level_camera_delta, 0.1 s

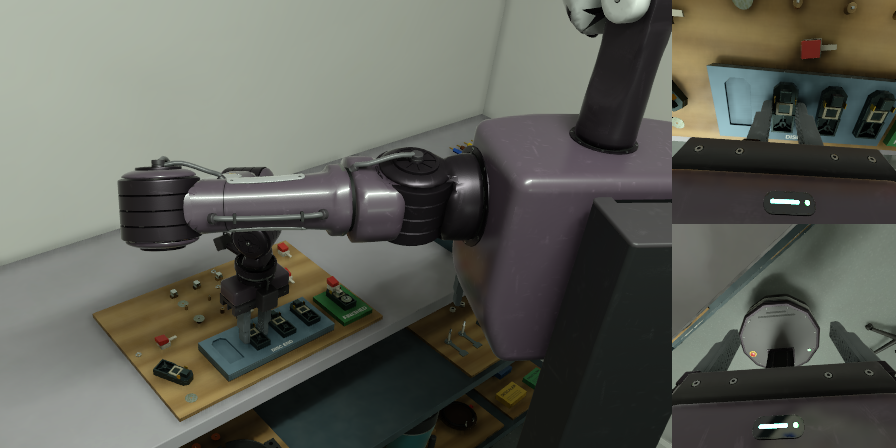R 366 846 1119, 0 100 0, 99 0 15, 110. L -73 848 978, 0 100 0, 76 0 65, 28. Base. Camera 888, 4 53 85, 100 -8 0

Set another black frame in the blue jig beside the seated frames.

R500500500500500500500 L501501500500500500515 B500500500
